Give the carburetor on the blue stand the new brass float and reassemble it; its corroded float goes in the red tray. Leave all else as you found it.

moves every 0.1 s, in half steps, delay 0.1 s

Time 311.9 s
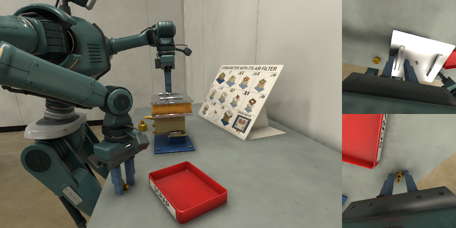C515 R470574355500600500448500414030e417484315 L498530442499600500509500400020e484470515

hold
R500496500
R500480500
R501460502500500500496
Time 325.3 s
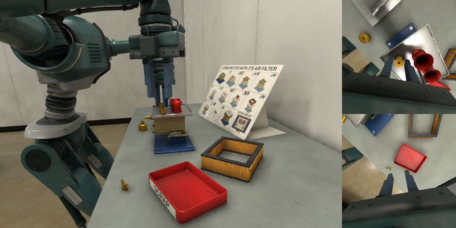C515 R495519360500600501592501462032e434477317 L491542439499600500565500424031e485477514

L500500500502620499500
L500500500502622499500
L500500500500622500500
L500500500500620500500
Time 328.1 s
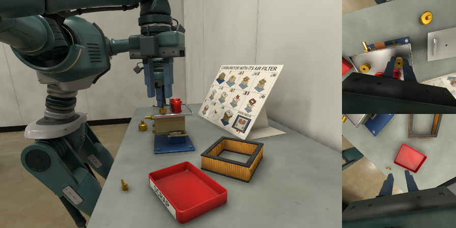C515 R495519360500600501592501462032e434477317 L491542439500600500523500597022e485473513

L502500499498376501500
L502500499497378500500
L502500499497378500500
L502500499498378501500
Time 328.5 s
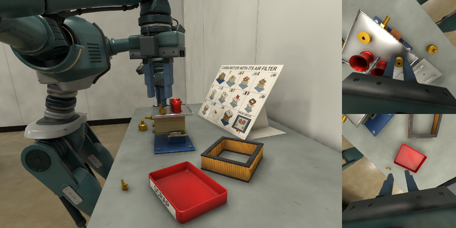C515 R495519360500600501592501462032e434477317 L491542439500600501439500579022e485472513

L502500499500386500500
L500500500500426500500
hold
hold
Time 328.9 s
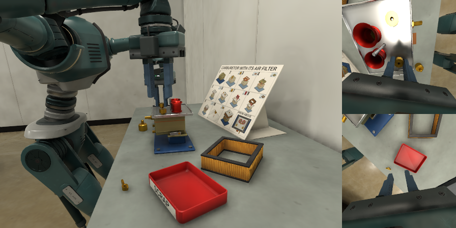C515 R495519360500600501592501462032e435477317 L491542439500600501403500525022e484471512

hold
L500500500500548500510
L502500499500598500509
L500500500500620500500
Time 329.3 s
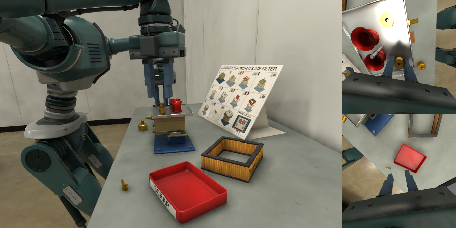C515 R495519360500600501592501462032e435477317 L491542439500600501411500546029e485471512

L500500500499622498500
L500500500499622498500
L500500500502622499500
L500500500502624499500
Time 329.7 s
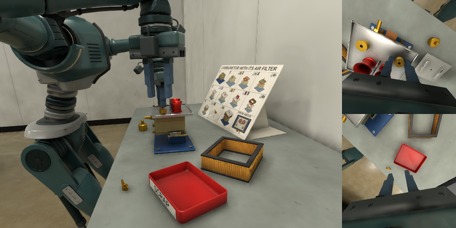C515 R495519360500600501592501462032e435477317 L491542439501600500479500598031e485473513

L499500498500622500500
L500500500500622500500
L500500500500622500500
L500500500499622498500
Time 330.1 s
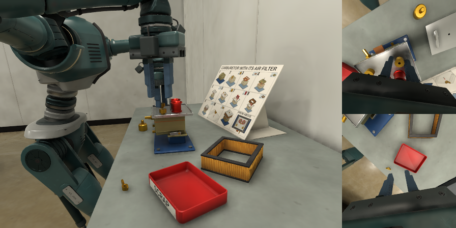C515 R495519360500600501592501462032e435477317 L491542439500600500562500578031e485475513

L500500500499622498500
L500500500502622499500
L500500500502624499500
L500500500500622500500e500498503
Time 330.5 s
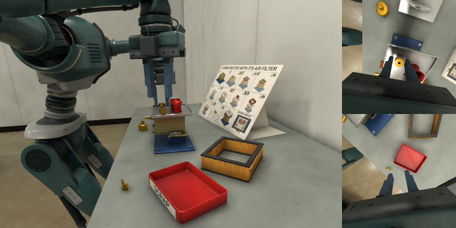C515 R495519360500600501592501462032e435477317 L491542439500600500600500491031e485477513

L500500500500622500500
L500500500500622500500
L500500500500624500500
L501500502500624500500
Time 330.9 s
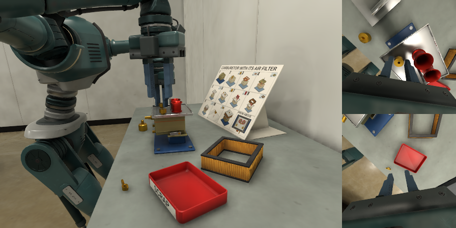C515 R495519360500600501592501462032e435477317 L491542439499600500564500423031e485477513

L501500502500620497500
L500500500500620497500
L499500498500624500500
L500500500500622500500
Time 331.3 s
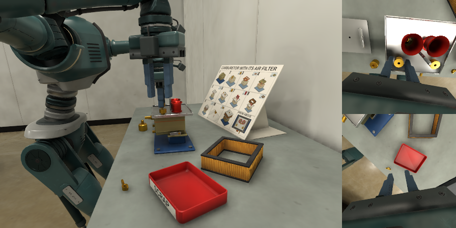C515 R495519360500600501592501462032e434477317 L491542439500600500482500402031e485477514

L500500500500622500500
L500500500502622499500
L500500500502608499486
L500500500500526500500
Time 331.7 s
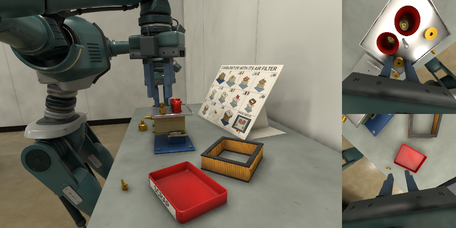C515 R495519360500600501592501462032e434477317 L491542439500600501410500457031e485478513

L500500500500436500500
L500500500500386500500e500494500
L500500500500378500500
L499500498498378501492
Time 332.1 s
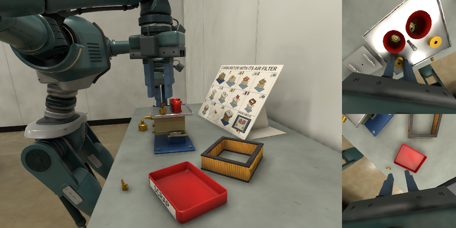C515 R495519360500600501592501462032e434477317 L491542439500600501452501412022e485478513

L499500498498378501500
L499500498498378501500
L499500498498380501500e498490501
Re501504502 L499500498498378501500
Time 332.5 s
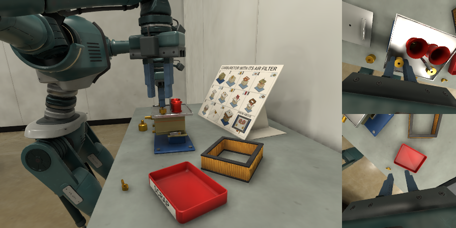C515 R495519360500600501592501462032e435478317 L491542440500600501537501407022e485477513

L499500498498378501500
L499500498498378501500
L499500496497380500500
L499500496497380500500
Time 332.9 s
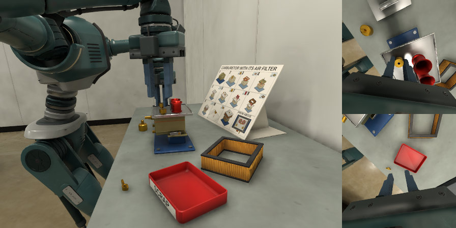C515 R495519360500600501592501462032e435477317 L491542440500600501591501459022e485475513

L500500497497378500500
L500500497497376500500
L500500497497376500500
L500500497497378500500
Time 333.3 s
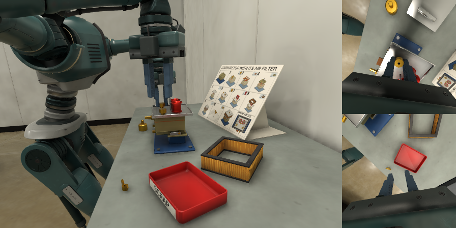C515 R495519360500600501592501462032e434477317 L491541440500600500590500545022e485474513

L500500497497378500500
L500500497497380500500
L500500497498380501500
L502500499498378501500
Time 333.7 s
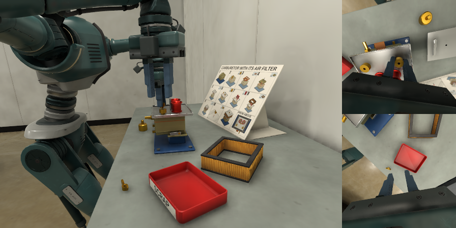C515 R495519360500600501592501462032e434477317 L491541439500600500513500599022e485473513

L502500499498376501500
L502500499500376500500
L502500499500378500500
L502500499498378501500
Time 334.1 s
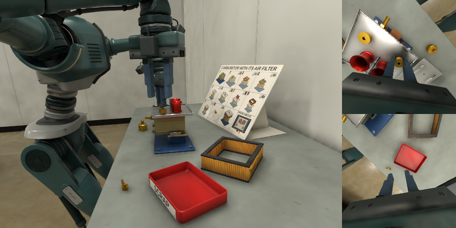C515 R495519360500600501592501462032e434477317 L491541439500600501431500573022e485472512

L502500499498386501500
L500500500500428500500
L500500500500472500500
hold
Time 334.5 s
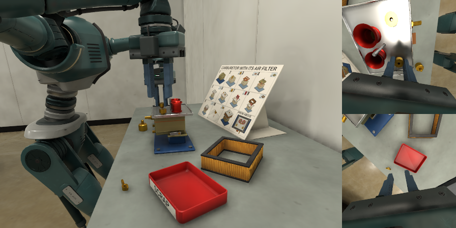C515 R495519360500600501592501462032e434477317 L491541439500600501404500527022e484471512

hold
L500500500499548498510
L500500500499598498509
L500500500500620500500
